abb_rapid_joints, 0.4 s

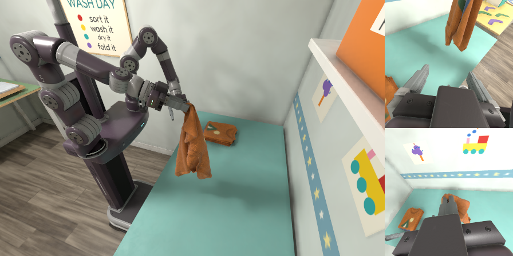R joints -9 -10 -3 129 99 7 -102, 480 -97 1334, 88 25 -41, 27 -96 -1, 2. L joints 34 2 30 133 80 55 -159, 353 171 1088, 47 -65 -59, -80 -60 1, 94. Torso joints 771. Base. Camera 673 -588 1662, -25 74 -63, 95 32 0
T_ROB_R: MoveAbsJ [-8.9,-10.3,-3.5,129.3,99.3,6.6,-101.9], vmax, fine, tool0;
T_ROB_R: g_MoveTo 2.5;
T_ROB_L: MoveAbsJ [34.5,1.7,29.5,132.5,79.9,55.1,-159.3], vmax, fine, tool0;
T_ROB_L: g_MoveTo 94.0;
Set_torso [770.6];
Set_base [0.0,0.0,0.0];

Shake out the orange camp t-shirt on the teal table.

T_ROB_R: MoveAbsJ [-8.8,-19.3,18.2,123.3,141.8,10.7,-145.1], vmax, fine, tool0;
T_ROB_R: g_MoveTo 0.0;
T_ROB_L: MoveAbsJ [34.5,1.8,29.6,132.5,80.0,55.1,-159.3], vmax, fine, tool0;
